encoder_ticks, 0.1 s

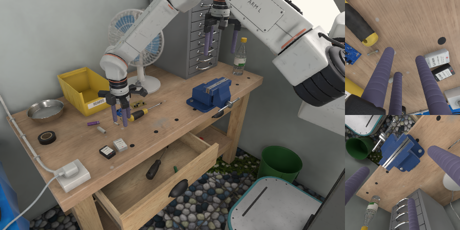R joints 137 11 59 99 111 83 -138, 512 49 440, 0 0 -100, 0 100 0, 116. L joints 125 2 -27 87 44 -50 44, 632 452 221, 2 1 -100, -95 31 -2, 46. Torso joints 639. Camera -23 814 763, 58 -57 -58, -69 -72 1
3607,2175,2721,3171,3316,2998,480,116,3472,2072,1737,3043,2554,1475,2544,46,639

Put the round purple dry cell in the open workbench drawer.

3607,2175,2721,3171,3316,2999,479,116,3410,2107,1736,2903,2541,1407,2577,46,639
